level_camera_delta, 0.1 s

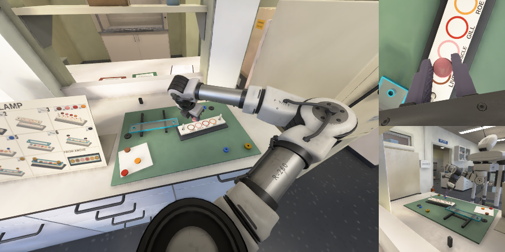R 28 413 465, 27 90 35, 79 0 -62, 25. Base. Head 3 46. Camera 518, 0 71 70, 100 0 0

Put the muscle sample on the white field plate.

R520531511500502499499 B500500500 E501500
